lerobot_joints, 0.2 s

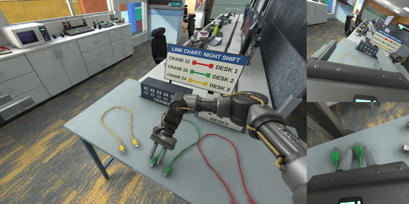R joints 78 19 -98 84 -64 34 -163, 424 -44 874, -56 46 -69, 64 77 -1, 32. L joints -11 67 40 143 -41 -14 -71, 467 363 1212, 89 -44 -7, -42 -89 19, 110. Torso joints 747. Base. Camera 135 -8 1453, 76 -7 -64, -10 -100 0
{"right_j1.pos": 77.9, "right_j2.pos": 19.0, "right_j3.pos": -98.2, "right_j4.pos": 84.1, "right_j5.pos": -64.5, "right_j6.pos": 34.4, "right_j7.pos": -162.6, "right_grip.pos": 29, "left_j1.pos": -11.4, "left_j2.pos": 66.7, "left_j3.pos": 40.3, "left_j4.pos": 143.2, "left_j5.pos": -40.7, "left_j6.pos": -13.5, "left_j7.pos": -71.5, "left_grip.pos": 100, "t1.pos": 747.0, "forward.pos": 0.0, "left.pos": 0.0, "turn_left.pos": 0.0}

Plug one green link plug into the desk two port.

{"right_j1.pos": 77.4, "right_j2.pos": 18.9, "right_j3.pos": -98.3, "right_j4.pos": 84.0, "right_j5.pos": -64.0, "right_j6.pos": 33.8, "right_j7.pos": -162.7, "right_grip.pos": 29, "left_j1.pos": -11.4, "left_j2.pos": 66.7, "left_j3.pos": 40.3, "left_j4.pos": 143.2, "left_j5.pos": -40.7, "left_j6.pos": -13.6, "left_j7.pos": -71.5, "left_grip.pos": 100, "t1.pos": 747.1, "forward.pos": 0.2, "left.pos": 0.0, "turn_left.pos": 0.0}
